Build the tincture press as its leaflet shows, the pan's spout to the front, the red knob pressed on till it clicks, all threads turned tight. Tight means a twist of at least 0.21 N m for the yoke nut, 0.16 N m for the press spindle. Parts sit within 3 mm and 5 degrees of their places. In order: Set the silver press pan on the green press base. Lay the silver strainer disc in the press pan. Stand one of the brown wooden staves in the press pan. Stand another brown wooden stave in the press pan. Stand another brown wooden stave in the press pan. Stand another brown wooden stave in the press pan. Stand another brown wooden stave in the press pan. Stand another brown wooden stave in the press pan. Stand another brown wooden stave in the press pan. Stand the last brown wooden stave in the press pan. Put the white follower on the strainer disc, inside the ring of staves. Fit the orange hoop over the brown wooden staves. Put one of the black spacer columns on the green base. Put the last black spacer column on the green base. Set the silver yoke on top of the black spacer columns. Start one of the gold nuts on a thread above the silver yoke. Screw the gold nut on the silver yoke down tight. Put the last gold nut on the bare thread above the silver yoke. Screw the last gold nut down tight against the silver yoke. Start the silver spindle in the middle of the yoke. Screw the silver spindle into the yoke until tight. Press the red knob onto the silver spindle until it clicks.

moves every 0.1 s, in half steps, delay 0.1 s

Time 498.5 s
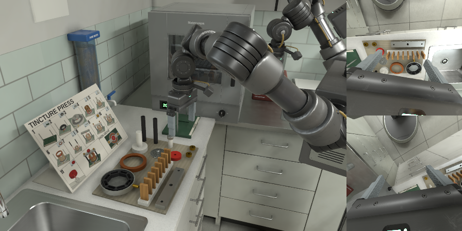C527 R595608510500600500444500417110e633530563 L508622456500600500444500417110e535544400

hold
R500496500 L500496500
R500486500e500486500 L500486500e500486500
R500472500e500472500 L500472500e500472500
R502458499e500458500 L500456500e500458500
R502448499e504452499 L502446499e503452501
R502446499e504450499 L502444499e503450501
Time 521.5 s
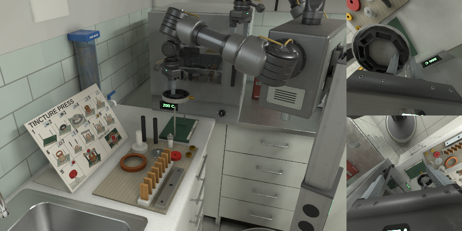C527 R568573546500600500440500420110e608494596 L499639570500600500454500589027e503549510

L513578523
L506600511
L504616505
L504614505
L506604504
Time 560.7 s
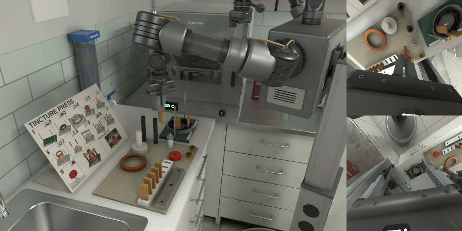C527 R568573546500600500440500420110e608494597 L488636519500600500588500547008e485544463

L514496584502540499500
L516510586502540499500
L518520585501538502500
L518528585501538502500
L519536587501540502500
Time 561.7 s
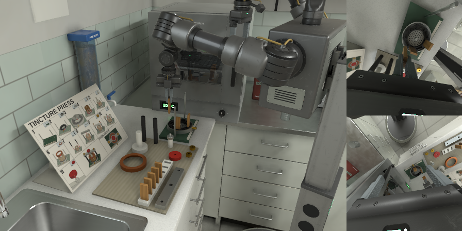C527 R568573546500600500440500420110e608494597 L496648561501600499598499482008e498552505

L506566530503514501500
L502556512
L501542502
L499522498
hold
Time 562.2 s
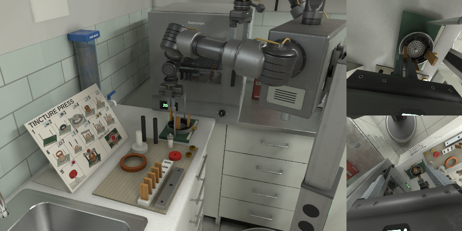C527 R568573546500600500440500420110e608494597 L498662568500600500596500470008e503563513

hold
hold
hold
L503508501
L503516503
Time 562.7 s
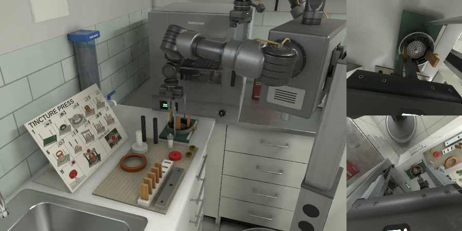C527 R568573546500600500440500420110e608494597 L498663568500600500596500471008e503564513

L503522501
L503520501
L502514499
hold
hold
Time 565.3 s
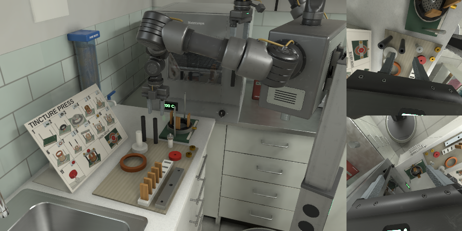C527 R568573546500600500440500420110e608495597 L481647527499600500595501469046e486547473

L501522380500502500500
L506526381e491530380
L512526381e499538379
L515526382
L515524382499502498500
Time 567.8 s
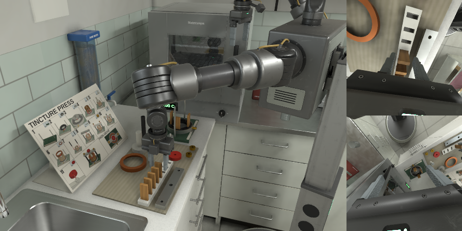C527 R568573546500600500440500420110e608495596 L487672466500600500594500466046e489570415

L498500501500500500460
L500500500500500500471
hold
hold
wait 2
L500474500
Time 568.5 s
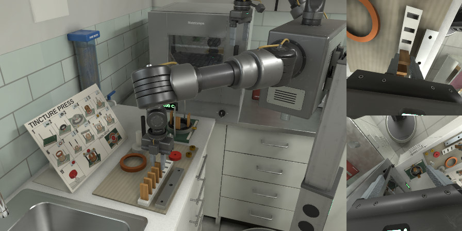C527 R568573546500600500440500420110e608495596 L486672466500600500594500466027e489570415

L503450503
L509434514
L522438530
L539450556500498500500
L553466581
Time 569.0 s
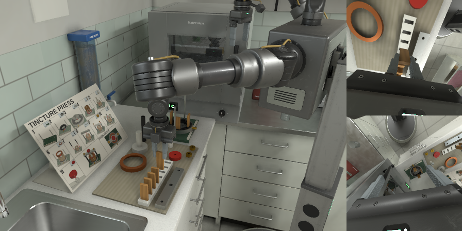C527 R568573545500600500440500420110e608495596 L489660470500600500594500466027e489565415

L559474598e466476606
L559476604e470476622
L555474605e479476629
L553476606500498500500e488480630
L548474608e495478627
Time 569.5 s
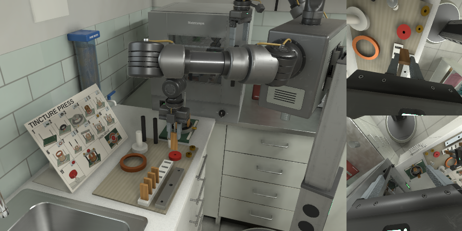C527 R568573546500600500440500420110e608494597 L503653494500600500594500467027e482560440

L542476610e506480628
L535474615e511480617
L531476614e521470616
L525474616502498499500e533458616
L521476616e536462606
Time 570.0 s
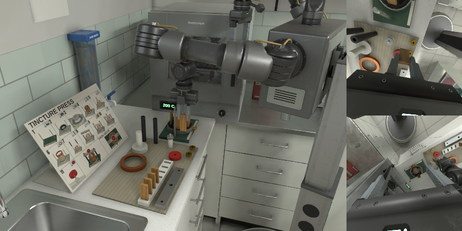C527 R568573546500600500440500420110e608494596 L512647521500600500595500468027e484554471

L515476618
L511478617500498500500
L503486620
L499494620
L493500615
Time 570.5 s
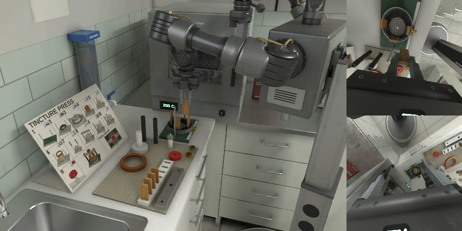C527 R568573546500600500440500420110e608494597 L515643551500600499595499469027e494549497

L491508610
L488534591503498501500
L491560569
L492580541
L494582524
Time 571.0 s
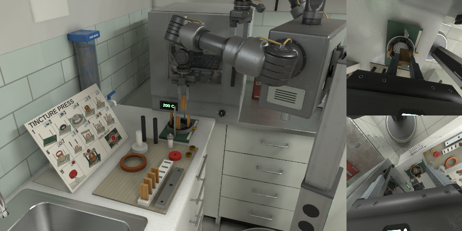C527 R568573546500600500440500420110e608494596 L513652574500600500595499470027e508559518

L495570508
L496550501
L499526498
hold
L500500500
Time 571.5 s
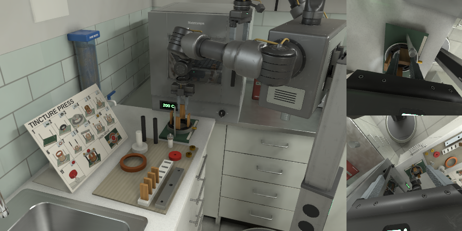C527 R568573546500600500440500420110e608494597 L512663576500600500595500470027e510566520

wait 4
L500500500
hold
hold
L500510500
L500518500
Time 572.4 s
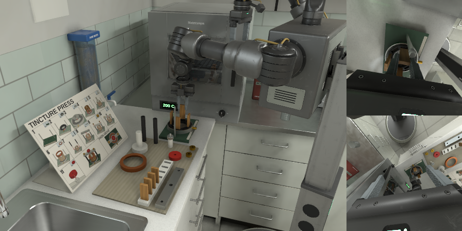C527 R568573546500600500440500420110e608494597 L512664576500600500595500470027e510567521

L500522500
L500520500
L500514500
hold
hold
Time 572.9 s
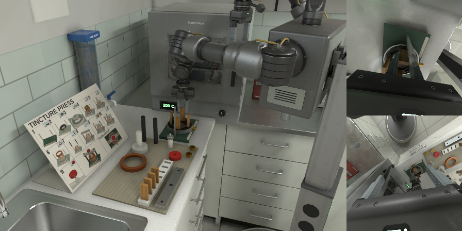C527 R568573546500600500440500420110e608495597 L512668576500600500595500470027e510570521

hold
hold
L500506500
L500514500500500500513
L500514500
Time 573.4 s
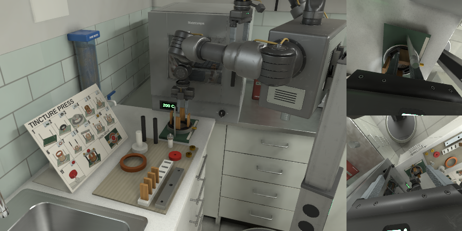C527 R568573546500600500440500420110e608494597 L512668576500600500595500470027e510570521

hold
hold
L502496499
L502476499
L499452498500500500482
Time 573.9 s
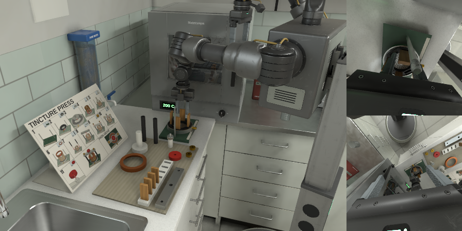C527 R568573546500600500440500420110e608494597 L512669576500600500595500470040e511571521

L501434496500498500500
L504432488500496500500
L509448471500490500500
L513470453500484500500
L517490436500478500500
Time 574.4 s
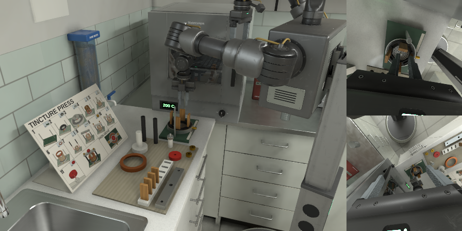C527 R568573546500600500440500420110e608495597 L513656572500600500597500475022e507561517

L517496424500474500500
L517500417497472499500
L517500417499472498500
L515500418499472498500e468490448
L511500417500470500500e469484445
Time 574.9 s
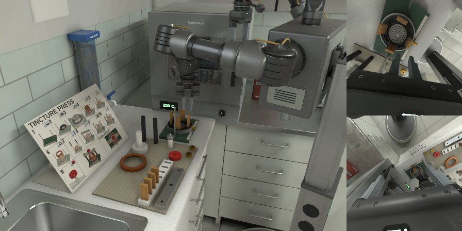C527 R568573546500600500440500420110e608495597 L517655553500600501600500497022e496561504

L506500417498470501500e472488446
L505502415499472498500e473500442
L502502416499472498500
L497502416499472498500
L493502417497472499500
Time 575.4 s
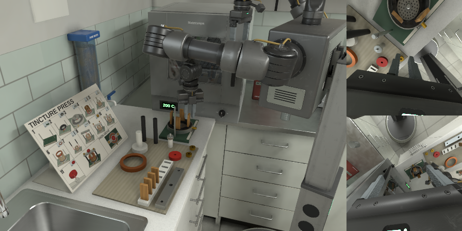C527 R568573546500600500440500420110e608494597 L519655531500600500597500524022e487559486

L492502418498472501500
L489504417500472500500
L485502418500472500500
L481502418500472500500
L478502421498472501500
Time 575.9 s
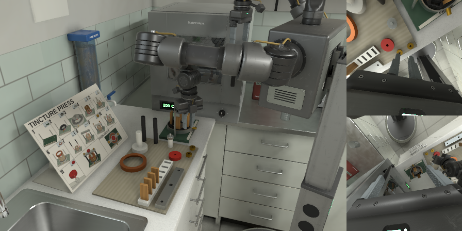C527 R568573546500600500440500420110e608494597 L516656513500600500590500544022e483560471

L473502420500472500500
L472502423499470498500e496496406
L468502422499470498500
L466502425498472501500
L462502424498472501500
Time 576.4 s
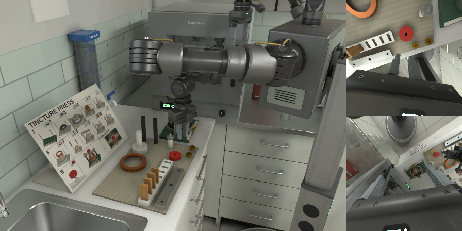C527 R568573546500600500440500420110e608495597 L509656493501600500576499565022e481561449

L459502428500472500500
L455502429500472500500
L454502432500472500500
L452502432500472500500
L450502433500472500500
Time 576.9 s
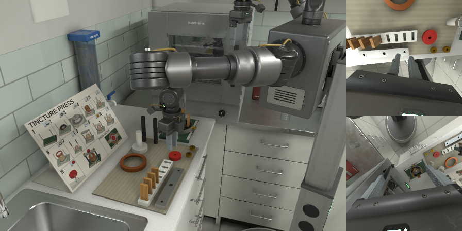C527 R568573546500600500440500420110e608495597 L497657474501600500556499583022e487563420

L447502436498472501500e528498430
L447504441498472501500
L452510449498476501500
L463518458500480500500
L476524475501488502500
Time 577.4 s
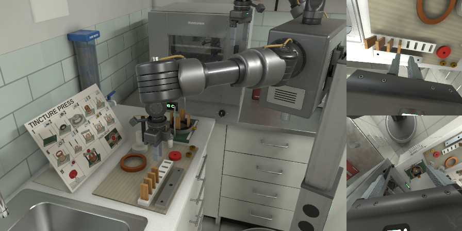C527 R568573546500600500440500420110e607494597 L486658461501600500538500592022e492563408

L486526486501492502500
L494518496
hold
hold
hold
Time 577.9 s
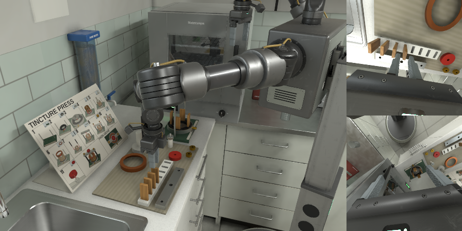C527 R568573546500600500440500420110e607494597 L483663458500600500534500594022e494566405

hold
hold
L503522501
L505544502
L504552501
L501542502
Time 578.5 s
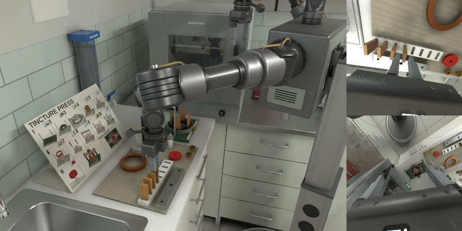C527 R568573546500600500440500420110e607494597 L484668459500600500534500594022e493568406

L500524500
hold
hold
hold
L501500502500500500478
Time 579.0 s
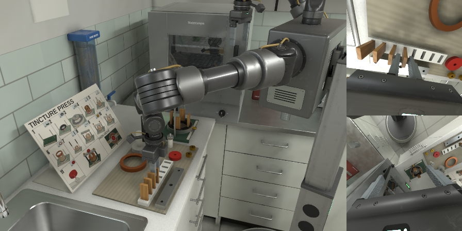C527 R568573546500600500440500420110e607494597 L484672459500600500534500594022e492570408

hold
hold
hold
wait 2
L500476500
L503450501
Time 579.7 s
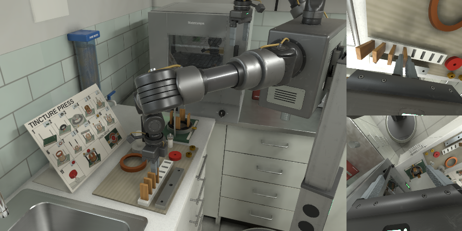C527 R568573546500600500440500420110e607494597 L484672459500600500534500594008e492570408

L505430507500502500500
L511430517498504501500
L523444539498508501500
L531464561498512501500
L537478574499516498500
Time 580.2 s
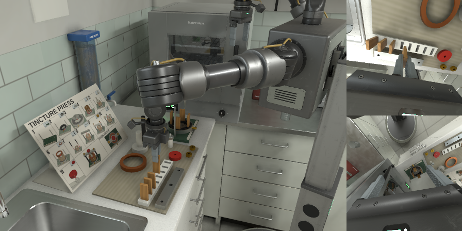C527 R568573545500600500440500420110e607494597 L486658462499600500536500593008e492565407

L536484576499516498500e468482575
L539484577499516498500e469482579
L536482576500514500500e473482584
L536482576502514499500e479484582
L535482579502516499500
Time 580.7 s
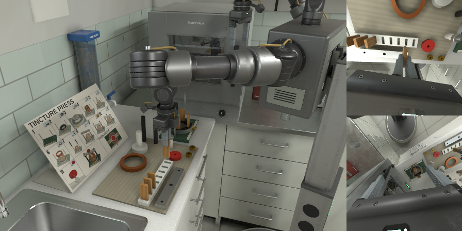C527 R568573546500600500440500420110e608495597 L495654480500600499548501588008e485561426

L533484579500516500500
L531484580500516500500
L529484579500514500500
L529484581502514499500e502472593
L529484581500516500500e508458599
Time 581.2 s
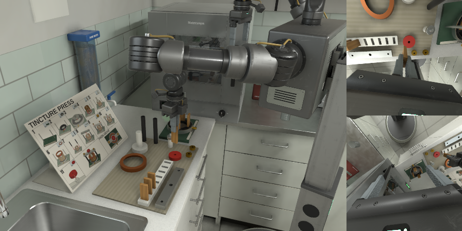C527 R568573546500600500440500420110e608495596 L503650500500600500559500581008e482557448

L527482580500516500500e513464593
L527482580500516500500
L525482580502516499500
L523484581502516499500
L521484582500514500500
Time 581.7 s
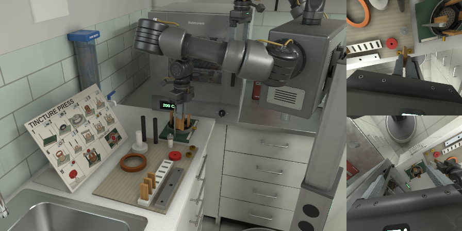C527 R568573546500600500440500420110e608495596 L510645520500600500570500572008e484551471

L519484582500514500500
L520484584500516500500
L517484583502516499500
L518488585503516501500e534488571
L515492584500514500500e539488573
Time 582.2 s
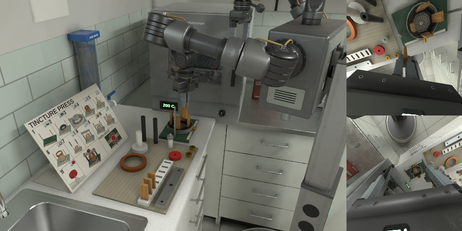C527 R568573546500600500440500420110e608495596 L514642540500600500578500562008e491549490

L514496584500516500500
L514498584500516500500
L513502583503516501500
L508510576501514502500
L506524564501512502500
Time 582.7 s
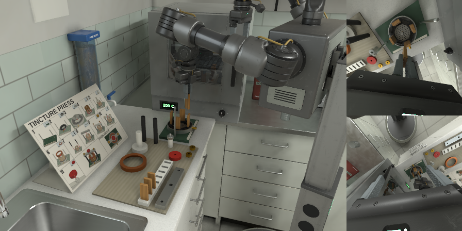C527 R568573546500600500440500420110e608495596 L518641561500600500586500551008e501548507

L504548541
L502570518502502499500
L499580503
L500578500
L499564498
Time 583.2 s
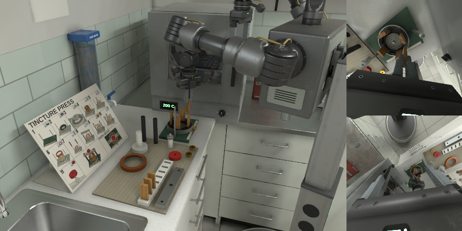C527 R568573546500600500440500420110e608495597 L519653570500600500588500547008e506558516

L500546500
L502524499
hold
hold
L499500498
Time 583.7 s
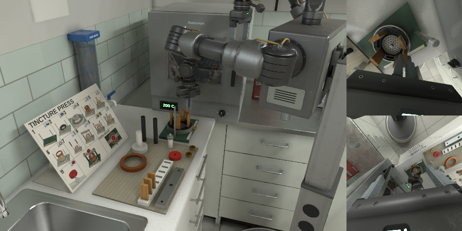C527 R568573546500600500440500420110e608495597 L519663570500600500589500547008e507565517

hold
L500504500
L500512500
L500520500
L500522500
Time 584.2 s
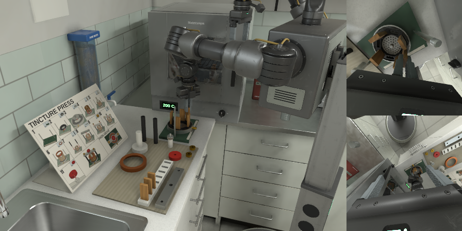C527 R568573546500600500440500420110e608495597 L519664570500600500588500547008e507566518

L500516500
L500514500
hold
hold
hold
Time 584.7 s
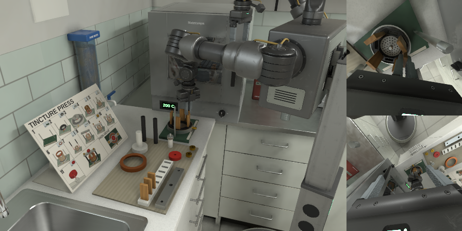C527 R568573546500600500440500420110e608495597 L519668570500600500589500547008e507568518

hold
hold
L500506500
L500514500500500500512
L500514500
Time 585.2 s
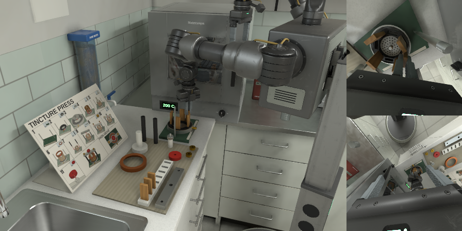C527 R568573546500600500440500420110e608495597 L519668570500600500588500547008e507568518

hold
hold
L502496499
L500476500
L499452498
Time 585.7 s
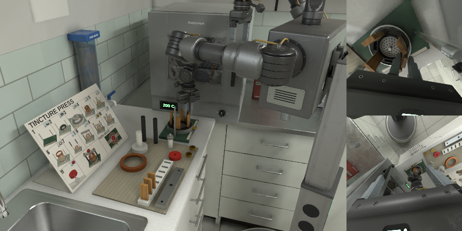C527 R568573546500600500440500420110e608495597 L519670570500600500589500547020e507570518

L500432494500500500503
L503430484500498500500
L501448461498494501500
L502472440500490500500
L495490423500488500500
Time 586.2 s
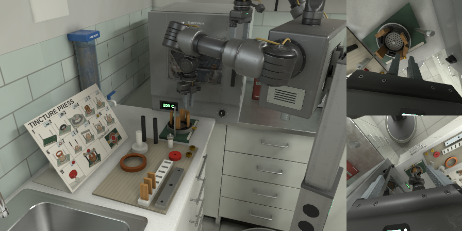C527 R568573546500600500440500420110e608495597 L519656567500600500588500548023e504560514

L492496418499486498500
L486500416499486498500
L486502414499486498500
L484502414498486501500
L481502418498486501500
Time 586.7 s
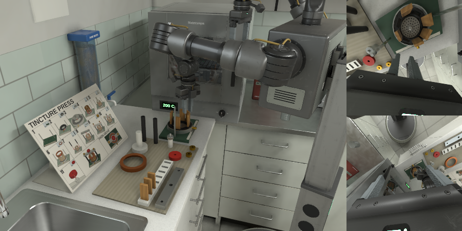C527 R568573546500600500440500420110e608495597 L517655547500600501582499558023e493559498

L478502416498484501500
L477502419500484500500
L476502417499486498500
L474502418499486498500
L473502418500486500500e481496418
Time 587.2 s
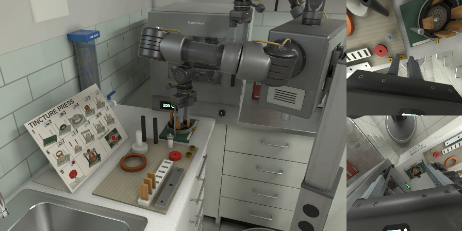C527 R568573546500600500440500420110e608495597 L511655525500600500573500568023e484559475

L471502419500486500500
L471502421500486500500
L471502419498486501500
L471502419498486501500
L469502420500484500500
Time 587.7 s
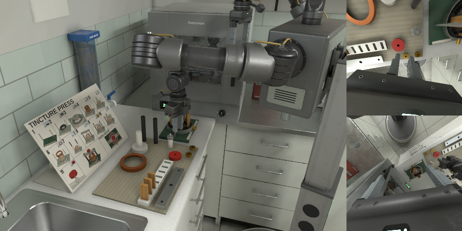C527 R568573546500600500440500420110e608494597 L505656507500600500565500576023e481559458

L469502420500484500500
L469502420500486500500e510500411
L469502420500486500500e515496412
L468502422500486500500e519502410
L468500422500486500500e523506411
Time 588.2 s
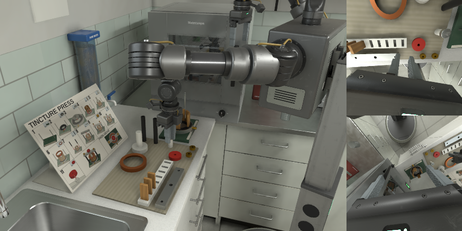C527 R568573546500600500440500420110e608495597 L497657487500600500555500584023e483560435

L468502422498486501500
L465502421498486501500
L465502421500484500500
L465502421500484500500
L466502423500486500500
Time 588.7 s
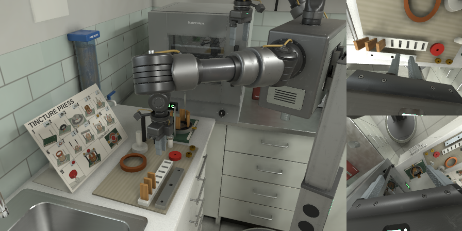C527 R568573546500600500440500420110e608495597 L488657468500600500544500590023e490562413

L468508429498488501500
L473516437498488501500
L482526457
L490528478500496500500
L496520495
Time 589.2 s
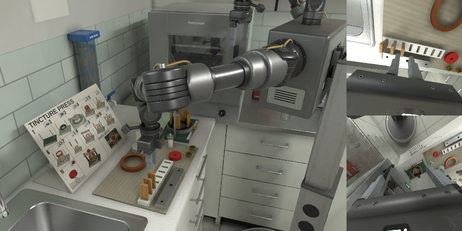C527 R568573545500600500440500420110e608495597 L481660452500600500535500594023e497565400

hold
hold
hold
hold
hold
